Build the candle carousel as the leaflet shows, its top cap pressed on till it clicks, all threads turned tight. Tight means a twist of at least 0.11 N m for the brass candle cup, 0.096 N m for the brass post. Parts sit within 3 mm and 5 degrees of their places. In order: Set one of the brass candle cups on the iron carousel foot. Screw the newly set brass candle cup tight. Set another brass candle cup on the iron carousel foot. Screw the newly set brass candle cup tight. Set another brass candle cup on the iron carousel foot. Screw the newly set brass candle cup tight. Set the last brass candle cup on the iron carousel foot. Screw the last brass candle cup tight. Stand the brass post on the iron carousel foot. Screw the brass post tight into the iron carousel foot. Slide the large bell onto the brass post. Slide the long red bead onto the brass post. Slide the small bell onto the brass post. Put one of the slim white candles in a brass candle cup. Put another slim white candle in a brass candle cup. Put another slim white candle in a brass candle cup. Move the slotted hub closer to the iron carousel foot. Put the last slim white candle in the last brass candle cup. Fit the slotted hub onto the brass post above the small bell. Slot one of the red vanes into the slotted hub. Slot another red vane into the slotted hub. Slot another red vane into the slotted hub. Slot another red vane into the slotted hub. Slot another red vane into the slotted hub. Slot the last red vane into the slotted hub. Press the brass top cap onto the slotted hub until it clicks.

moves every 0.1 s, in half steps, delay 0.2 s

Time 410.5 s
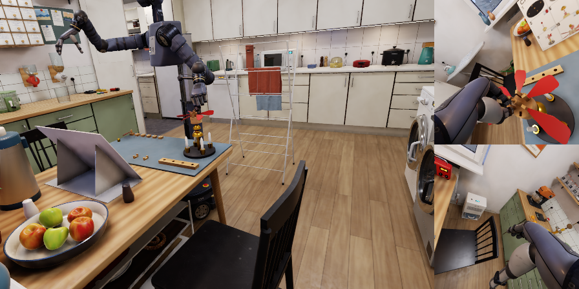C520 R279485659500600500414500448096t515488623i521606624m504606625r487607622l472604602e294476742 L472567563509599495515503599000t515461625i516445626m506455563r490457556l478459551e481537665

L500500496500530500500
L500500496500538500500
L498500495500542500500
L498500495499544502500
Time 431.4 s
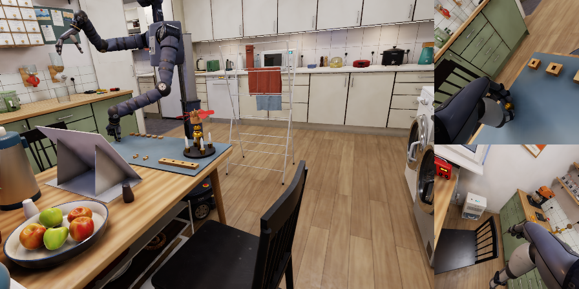C520 R279485659500600500414500448096t515488623i521606624m504606625r487607622l472604602e294476742 L333619633500600500560500420014t515467625i524438625m506439626r490460566l478461559e416546632

Lt501489497i499503499m500505498
Lt502480494i499505498m500509497r500500497l501500498
hold
Li499507497m499509496r500500497l501499497
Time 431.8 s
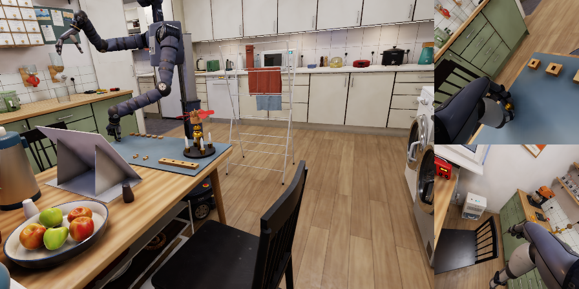C520 R279485659500600500414500448096t515488623i521606624m504606625r487607622l472604602e294476742 L333619633500600500560500420012t515467624i524441626m506440625r490460566l478461559e416546633

Lt501485495i498508497r500500497
L501496498r500500497l501500498
L506476497r500500497l500500498
L518452492502498501500
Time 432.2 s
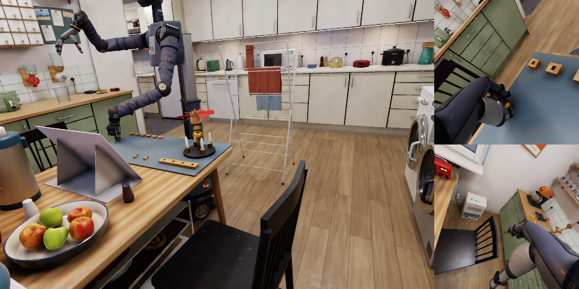C520 R279485659500600500414500448096t515488623i521606624m504606625r487607622l472604602e294476742 L333620633500600500560500420009t516464624i524440625m506441625r490460562l479460556e416546633

L544440479500482500500r500499497l500500498
L567438466500464500500t501484494m500509496l500499498
L584444460500454500500t501481493i499509497m500510495l500499498
L589448455500452500500t501479492i498510497m500511495r499499498
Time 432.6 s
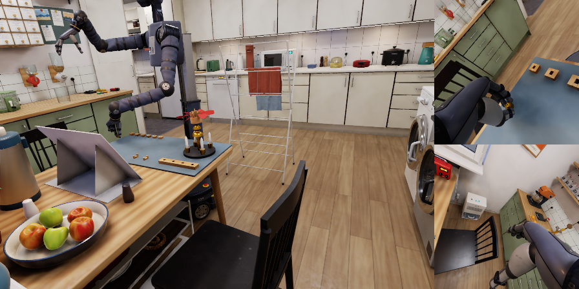C520 R279485659500600500414500448096t515488623i521606624m504606625r487607622l472604602e294476742 L337611631500600500564500423009t516464624i523440625m505441625r490460559l479460554e424546630

L591450455501454498500i498510496m500512494l500499499e613482510
L590452454502454501500t501479492m500512495r500499499l500499499e607478518
L591452455500454500500r500498499e603474521
L591452455500454500500e597468524
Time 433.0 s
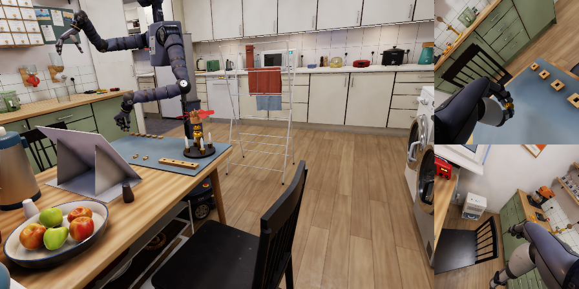C520 R279485659500600500414500448096t515488623i521606624m504606625r487607622l472604602e294476742 L355599622500600500586500449008t515464624i523440625m506441625r490459557l478459552e449543630

L591452455501454498500e588466531
L591454455501454498500e582466538
L591456455500454500500e574468543
L591456455498454499500e566470550
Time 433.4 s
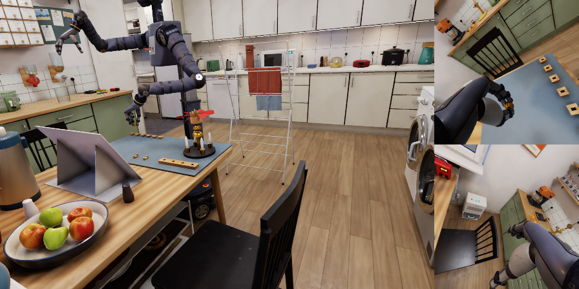C520 R279485659500600500414500448096t515488623i521606624m504606625r487607622l472604602e294476742 L377588611499600500599501484008t515464624i524441625m506441625r490457556l478458551e475535637

L592456453499454497500e555474553
L592458453501454498500
L592460453501454498500
L594460454500454500500
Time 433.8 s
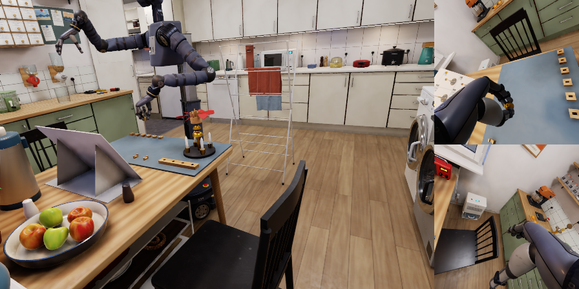C520 R279485659500600500414500448096t515488623i521606624m504606625r487607622l472604602e294476742 L394579602499600500599501514008t515464624i524441625m506441625r490457556l478458551e485531645

L594460454500454500500
L595462452501454498500
L593464451499456497500
L595464452499456497500
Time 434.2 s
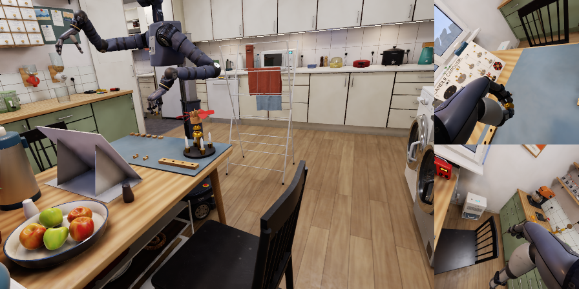C520 R279485659500600500414500448096t515488623i521606624m504606625r487607622l472604602e294476742 L413570592499600500589501546008t515464624i524441625m506441625r490457556l478458551e493526656

L595466452500454500500
L595466452500454500500m499513494
L595466452501454498500
L595466452499454497500
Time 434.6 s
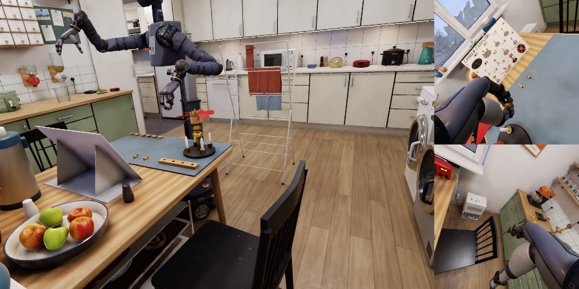C520 R279485659500600500414500448096t515488623i521606624m504606625r487607622l472604602e294476742 L433563581499600500569500572008t515464624i524441625m506441625r490457556l478458551e496523662

L592470453498452499500
L586474456500452500500
L572482465500460500500
L557494472499472497500
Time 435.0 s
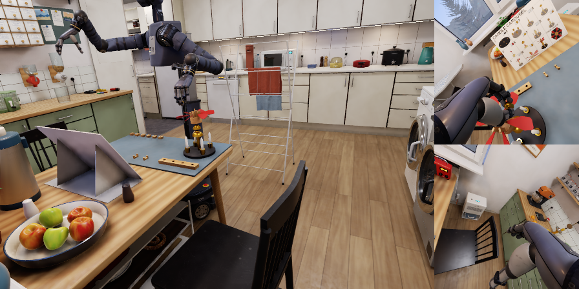C520 R279485659500600500414500448096t515488623i521606624m504606625r487607622l472604602e294476742 L454556571500600500540500592008t515464624i523441625m506441625r490457556l478458551e496522664

L538514480499486497500
L522526489t500486495i499506498m500509495
L509522496
hold
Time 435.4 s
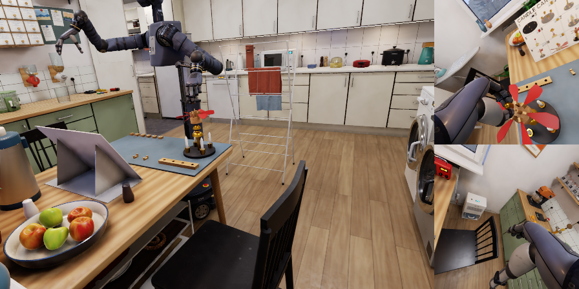C520 R279485659500600500414500448096t515488623i521606624m504606625r487607622l472604602e294476742 L466555564500600500520500598008t515464624i523441625m506441625r490457556l478458551e496523662

hold
hold
L500498500
hold
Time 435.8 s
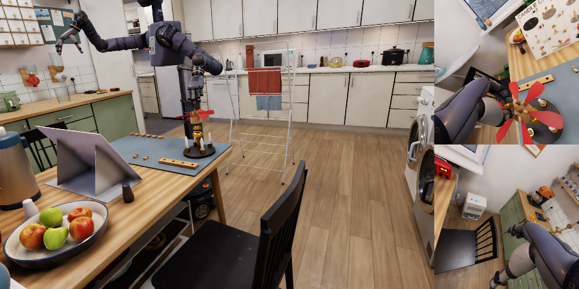C520 R279485659500600500414500448096t515488623i521606624m504606625r487607622l472604602e294476742 L467557563500600500520500598009t515464624i524441625m506441625r490457556l478458551e495524662

hold
L500498500
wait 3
L499502502499500497500
L496506503499500493500
L494510503500500488500
L492510502500500488500
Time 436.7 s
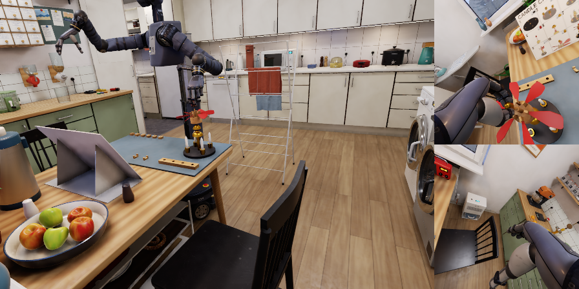C520 R279485659500600500414500448096t515488623i521606624m504606625r487607622l472604602e294476742 L467557563501600500520500598009t515464624i524441625m506441625r490457556l478458551e495523662

L494510503500500488500
L496506503
L499502502499500497500
L499504502t499485495
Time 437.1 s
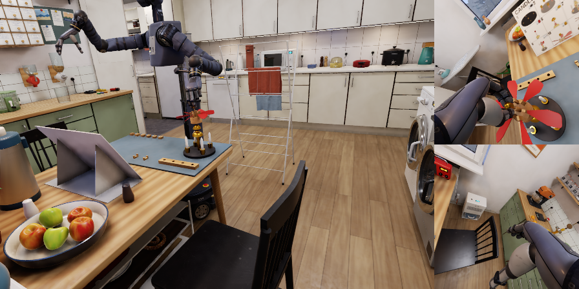C520 R279485659500600500414500448096t515488623i521606624m504606625r487607622l472604602e294476742 L466559564509600499519499598009t515464624i524441625m506441625r490457556l478458551e495524662

L501508503
L502510501
L501512498
L500510500
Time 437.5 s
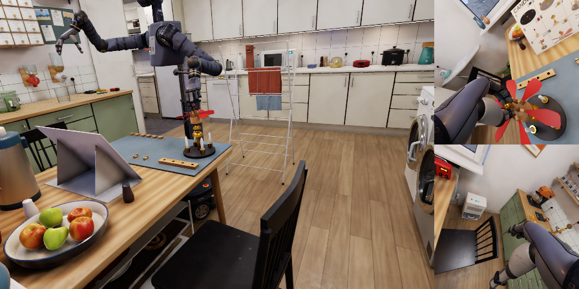C520 R279485659500600500414500448096t515488623i521606624m504606625r487607622l472604602e294476742 L466561564510599499519499598009t515464624i524441625m506441625r490457556l478458551e495524662

L500506500
Lt500484495m500511495
hold
Lt500483494
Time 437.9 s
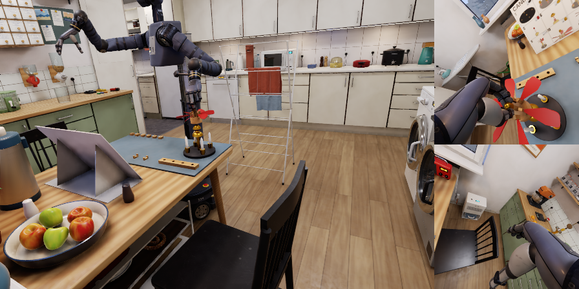C520 R279485659500600500414500448096t515488623i521606624m504606625r487607622l472604602e294476742 L466563564510599499519499598009t515464624i524441625m506441625r490457556l478458551e494525662

Lt501481493i499507498m499512494
L502502501t501480492i498508497m499513493
L502506501501500503500t501480492
L504508500500500504500t501479492i498509497
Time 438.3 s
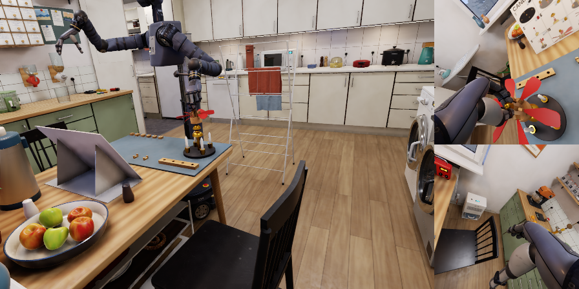C520 R279485659500600500414500448096t515488623i521606624m504606625r487607622l472604602e294476742 L466563564510599499519499598008t515464624i524441625m506441625r490457556l478458551e494525662

L504510500502500505500t501478491m500514493
L506512501502498505500t501477491i499510497
L506514501502498505500
L504514500
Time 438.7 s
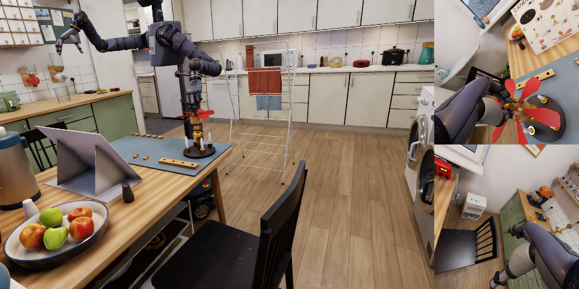C520 R279485659500600500414500448096t515488623i521606624m504606625r487607622l472604602e294476742 L467563564508600499520500598008t515464624i523441625m506441624r490457556l478458551e494525663

hold
hold
L502508501502504501500
L503504502503506502500
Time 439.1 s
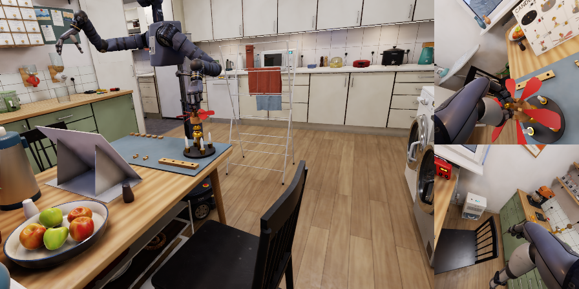C520 R279485659500600500414500448096t515488623i521606624m504606625r487607622l472604602e294476742 L467563564505600498519501598007t515464624i524442625m506441625r490457556l478458551e494525663

L504502500503506502500
L504498500502506501500t501482494i498507498m499511495
L502498501t500494498i499502499m500504498
Lt500501500i500499500m500499500
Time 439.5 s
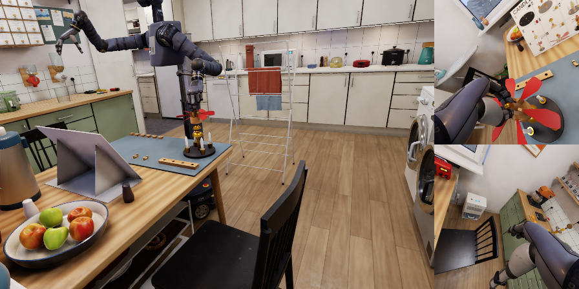C520 R279485659500600500414500448096t515488623i521606624m504606625r487607622l472604602e294476742 L467563564504600499522500597008t515464624i524442625m506441625r490457556l478458551e495524663

Lt500502500i500498500m500498500
Lt500503500i500497500m500497500
Lt500503500i500496500m500496500
Lt500508500i500491500m500492500r500502504l501502502
